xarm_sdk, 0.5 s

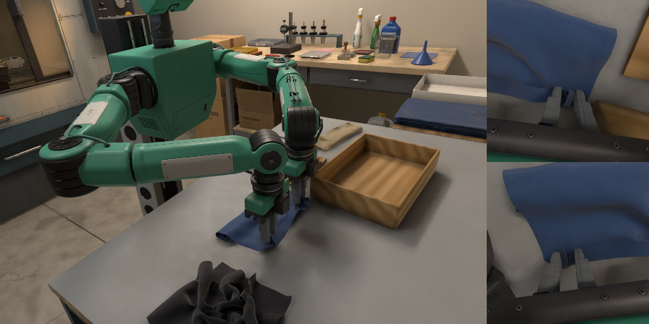R 616 -378 27, -1 0 -100, 11 99 0, 19. L 629 -218 30, 0 0 -100, 11 99 0, 19. Base. Camera 858 -877 514, -45 76 -48, 87 48 -6
right.set_servo_cartesian([615.5, -378.3, 27.3, -179.9, -0.5, 173.8])
right.set_gripper_position(150)
left.set_servo_cartesian([629.0, -218.0, 29.7, 180.0, 0.2, 173.7])
left.set_gripper_position(145)
base.move(0.0, 0.0, 0.0)

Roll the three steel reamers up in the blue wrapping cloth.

right.set_servo_cartesian([587.7, -377.3, 44.6, -179.8, -0.5, 173.8])
left.set_servo_cartesian([605.9, -215.9, 46.0, 180.1, 0.2, 173.7])
base.move(-0.1, 0.2, 0.0)
